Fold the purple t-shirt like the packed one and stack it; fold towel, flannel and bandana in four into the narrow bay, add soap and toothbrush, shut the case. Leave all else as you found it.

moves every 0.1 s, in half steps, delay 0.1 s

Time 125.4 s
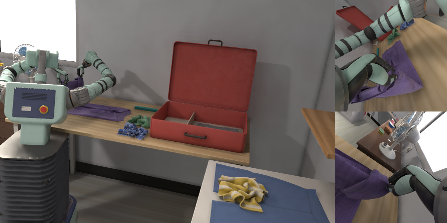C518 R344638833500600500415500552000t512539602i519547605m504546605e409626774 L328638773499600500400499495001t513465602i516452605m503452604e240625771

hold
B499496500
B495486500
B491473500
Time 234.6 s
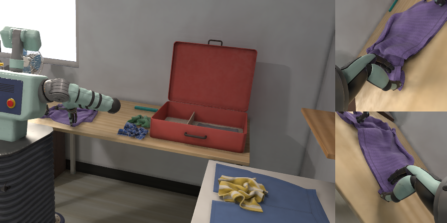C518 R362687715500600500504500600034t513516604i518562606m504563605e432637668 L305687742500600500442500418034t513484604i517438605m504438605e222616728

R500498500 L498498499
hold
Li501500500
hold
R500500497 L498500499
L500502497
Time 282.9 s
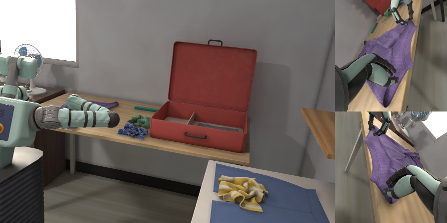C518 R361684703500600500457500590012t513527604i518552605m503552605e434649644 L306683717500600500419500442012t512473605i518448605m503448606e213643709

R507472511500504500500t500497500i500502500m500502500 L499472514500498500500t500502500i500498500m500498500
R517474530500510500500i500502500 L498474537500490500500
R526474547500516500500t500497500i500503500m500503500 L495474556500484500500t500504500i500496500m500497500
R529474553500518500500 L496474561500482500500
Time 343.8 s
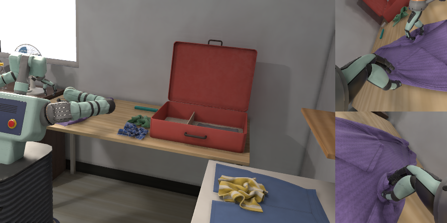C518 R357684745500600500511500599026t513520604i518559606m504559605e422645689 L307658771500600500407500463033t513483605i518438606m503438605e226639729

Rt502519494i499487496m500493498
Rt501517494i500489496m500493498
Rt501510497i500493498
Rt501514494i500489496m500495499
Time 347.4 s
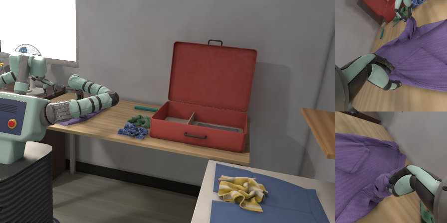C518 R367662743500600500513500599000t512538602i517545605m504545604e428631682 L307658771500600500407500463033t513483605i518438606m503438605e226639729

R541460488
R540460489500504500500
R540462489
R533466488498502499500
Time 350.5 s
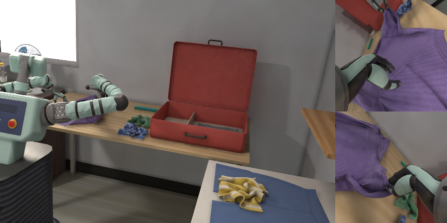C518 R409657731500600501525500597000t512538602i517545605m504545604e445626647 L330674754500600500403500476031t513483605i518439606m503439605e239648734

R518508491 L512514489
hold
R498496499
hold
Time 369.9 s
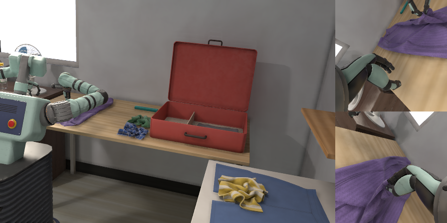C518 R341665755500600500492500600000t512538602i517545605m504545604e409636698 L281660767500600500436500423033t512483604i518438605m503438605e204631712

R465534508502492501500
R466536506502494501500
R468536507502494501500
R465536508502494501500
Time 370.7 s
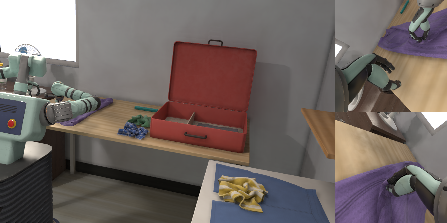C518 R326681759500600499483501599000t512538602i518545605m504545604e397647703 L282660767500600500436500423033t512483604i518438605m503438605e204631712

hold
hold
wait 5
R501498498
hold
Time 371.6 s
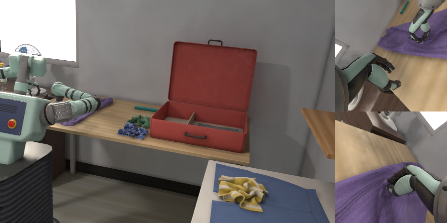C518 R326681759500600500482500598000t512538602i518545605m504545604e397647703 L282660767500600500436500423033t512483604i518438605m503438605e204631712

hold
R500502497
R500510497
R498514499501500498500
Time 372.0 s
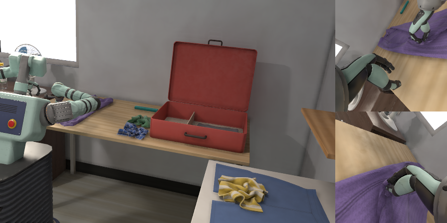C518 R326682759500600500482500598000t512538602i518545605m504545604e397647703 L282660767500600500436500423033t512483604i518438605m503438605e204631712

R500512500
R500506497
R500500497
hold
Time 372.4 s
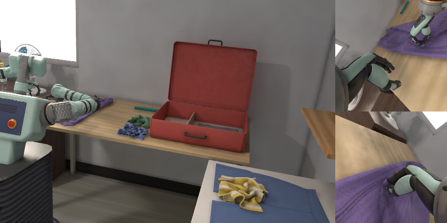C518 R326685760500600500482500598000t512538602i518545605m504545604e397649703 L282660767500600500436500423033t512483604i518438605m503438605e204631712

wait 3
Rt503512495i499489495m500496498
Rt501498500i500500499m499502500
Rt501492502i500504500m499504500
R501496496499500502500t501486502i500509500m499509500
Rt501489503i500506501m500505501
Rt500489501i500508500m500507500
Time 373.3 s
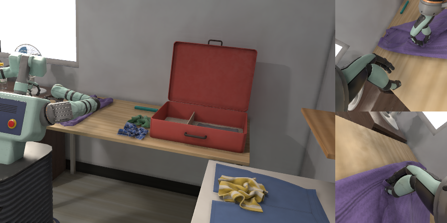C518 R325685760500600500482500598005t513531603i518549605m503550604e397649703 L282660767500600500436500423033t512483604i518438605m503438605e204631712

Rt500494500m500504500
R501496498t500497500i500503500
hold
hold
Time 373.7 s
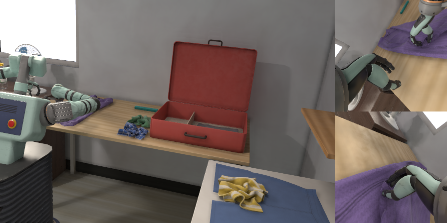C518 R325685760500600500482500598022t513522605i518557605m503556605e397649703 L282660767500600500436500423033t512483604i518438605m503438605e204631712

R503472497t500499500i500502500m500502500 L512496505499498502500
R505446497t500498500 L521496512499494502500
R507438498t500497500i500503500m500503501 L524496515500494500500
R510442500 L526494516500494500500
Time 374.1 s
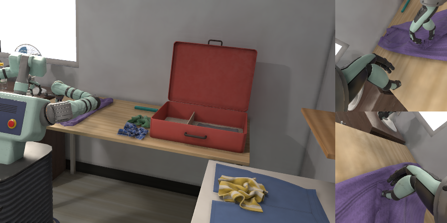C518 R326678760500600500482500598025t513521605i518558605m503558605e397646703 L284660769500600499439499421033t512483604i518438605m503438605e206632715

R528452507500502500500t500498500i500502500m500502500 L534494518500492500500
R548464514500506500500m500502500 L543496523503492500500
R560472519500508500500t500499500 L546498525503492500500
R560472519500508500500t500499500 L548498527500492500500
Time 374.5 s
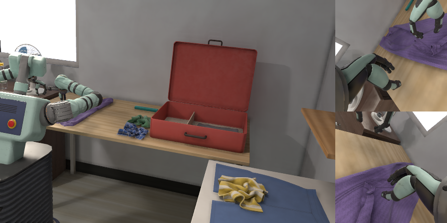C518 R333669762500600500485500599029t513519605i518560605m503560605e400640703 L292660774500600499443499418033t512483604i518438605m503438605e213633721

R557472519501508498500 L546496525500492500500
R557472519501508498500t500499500i500501500 L545496524503492500500
R558470517500508500500 L546496525503492500500
R560472519500508500500t500499500m500501500 L546496525503492500500
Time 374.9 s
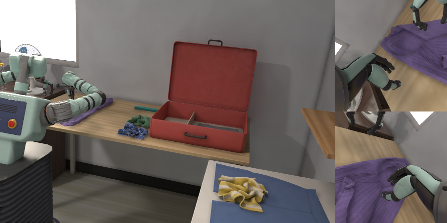C518 R346663767500600500491500600031t513518605i518561605m503561605e406637700 L302660781500600499448499414033t512483604i518438605m503438605e224635728

R562482523504508498500 L546496525506494499500
R563490524508510499500t500499500 L545498524507494498500
R562494525510510498500 L545496524509494495500
R562494525510508498500 L545496524511494496500
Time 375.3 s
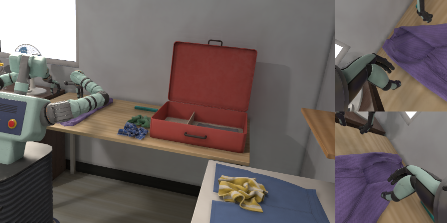C518 R360660773500600503498497600032t512517605i518562605m503562606e411637697 L312660787501600502453502412033t512483604i518438605m503438605e235635733

R562494525510508498500 L545498524510494498500
R564494527510510498500i500501500 L545498524511494496500
R562494525510510498500 L545496524511494496500
R556494523510508498500 L541496523510496498500
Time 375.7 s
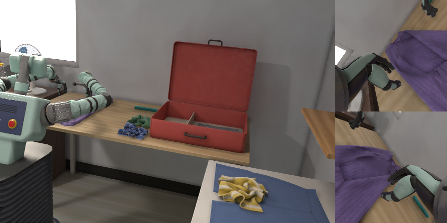C518 R374660779502599510505490599032t512517605i518562605m503562606e415638694 L323660793503600509457509410033t512483604i518438605m503438605e245636736

R534496512 L524496512507498498500
R512496502503502500500 L507498501
hold
R497496497
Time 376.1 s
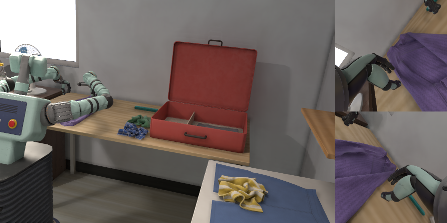C518 R381659782503599513507486599033t512517605i518562605m503562606e417639693 L327660796503599513458513410033t512483604i518438605m503438605e251637736

hold
hold
R497498497
hold
hold
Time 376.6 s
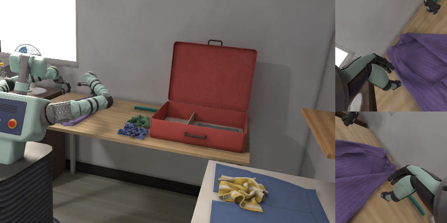C518 R380660782503599513508486599033t512517605i518562605m503562606e417639693 L327660796503599513458513410033t512483604i518438605m503438605e251637736

hold
B502500500
B509500500
L500498500 B519500500
B529500500
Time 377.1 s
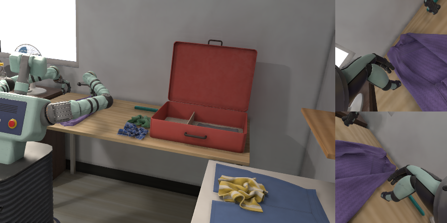C518 R380659783503599514507486599033t512517605i518562605m503562606e417639695 L327659797504599513458513410033t512483604i518438605m503438605e251637738

B537500500
B543500500
B548500499
B552500499
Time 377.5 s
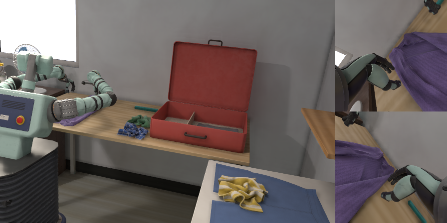C518 R384660799503599513507487599033t512517605i518562605m503562606e421639710 L332660813503599513458513410033t512483604i518438605m503438605e256637753

B553500500
B553500500
B550500499
B545500499
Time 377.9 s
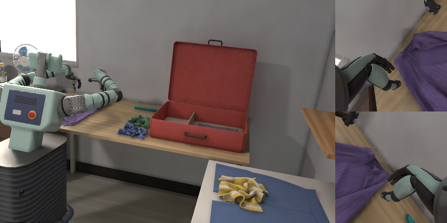C518 R391660822503599513508486599033t512517605i518562605m503562606e427639732 L338660836503599513458513410033t512483604i518438605m503438605e261637776

B538500500
B530500500
B522500500
B512500500
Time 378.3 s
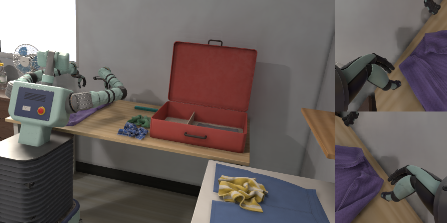C518 R395660838503599513508486599033t512517605i518562605m503562606e432639748 L342660852503599513458513410033t512483604i518438605m503438605e265637792

hold
hold
hold
hold
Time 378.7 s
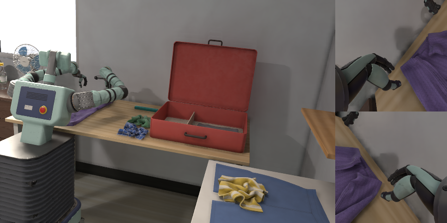C518 R396659841503599514508486599033t512517605i518562605m503562606e433639751 L343659855503599513458513410033t512483604i518438605m503438605e266637795

hold
hold
hold
hold
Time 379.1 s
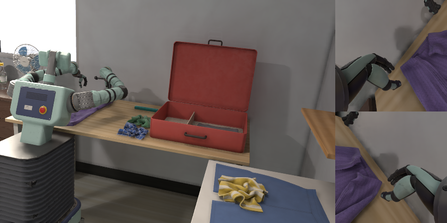C518 R396660841503599513508487599033t512517605i518562605m503562606e432639751 L343660855503599513458513410033t512483604i518438605m503438605e266637795

R504518517497502500500 L509518518497498500500
R508542538493502502500 L520542542494498501500
R510552547493502502500 L523552550493498502500
R510550547494504501500 L523550548496496502500
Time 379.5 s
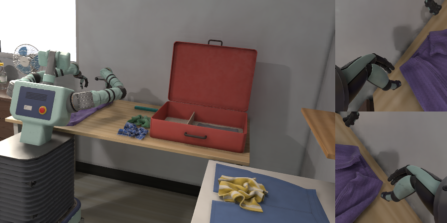C518 R397664845503599511509489599033t512517605i518562605m503562606e429641754 L345664859503599510459511409033t512483604i518438605m503438605e272639796

R508546543494504501500 L524546546496496502500
R507544539496502502500 L521544543494496501500
R505542525499502502500 L512542526
R502540510 L505540509
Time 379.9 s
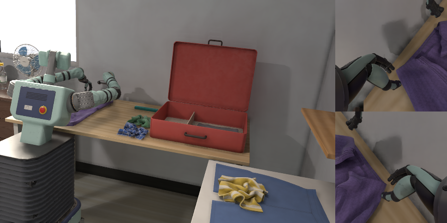C518 R399676855501600505511495599033t512517605i518562605m503562606e418644759 L350676870502600504461505408033t512483604i518438605m503438605e288642794

R500538503 L502538504
R500536503 L503534503
R500522500 L501520498
L499506494
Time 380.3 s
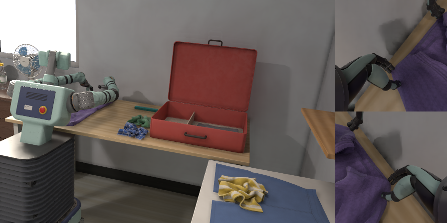C518 R399685858501600505511495599033t512517605i518562605m503562606e416648760 L351685873502600505461505408033t512483604i518438605m503438605e292645793

hold
hold
hold
hold
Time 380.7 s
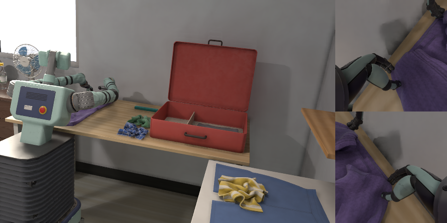C518 R399686858501600505512495599033t512517605i518562605m503562605e416649760 L352686873502600505461505408033t512483604i518438605m503438605e293646793

hold
L496496492
hold
hold
Lm500499500
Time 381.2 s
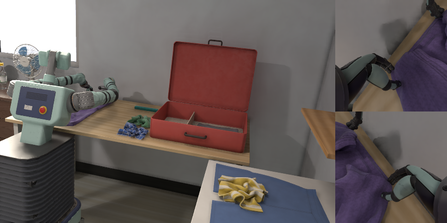C518 R399686858501600505512495599033t512517605i518562605m503562605e416649760 L351686873502600505461505408033t512483604i518438605m503438605e292646793

hold
R498498496
R498500496 L498498496
R498502496 L498500496
R500502497
Rt500499500 L497500495
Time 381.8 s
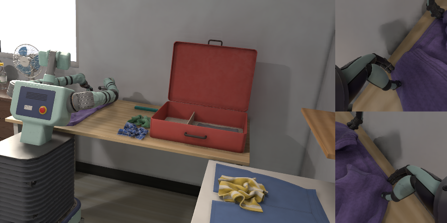C518 R399687858501600505512495599033t512517605i518562605m503562605e415649760 L351687873502600505462505408033t512483604i518438605m503437605e292646793

R498500496m500501500
R498502496
L499500494
R501502496t501499500 Lm500500501
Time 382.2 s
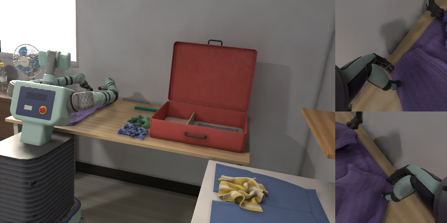C518 R399687858501600505512495599033t512517605i518562605m503562605e415649760 L351687873502600505462505408033t512483604i518438605m503437605e292646793

hold
R500504497 L498500496t501501500
hold
hold
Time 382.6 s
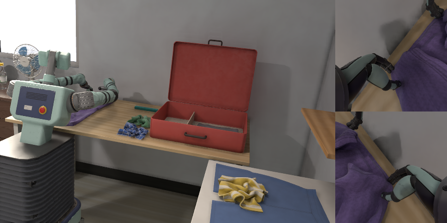C518 R399687858501600505512495599033t513517604i518562605m503563605e415649760 L352687873502600505461505408033t512483604i518438605m503438606e293647793

hold
Rt500503500i500497500m500498500 L498500496t500498500i500502500m500502499
Rt501511498i499492499m500496499 Lt501491499i500507499m500505499
Rt502519495i499487497m500493498 L497500497t501484497i500511498m500506498
Rt502519495i499488497m500493498 Lt501484496i500511497m500506498
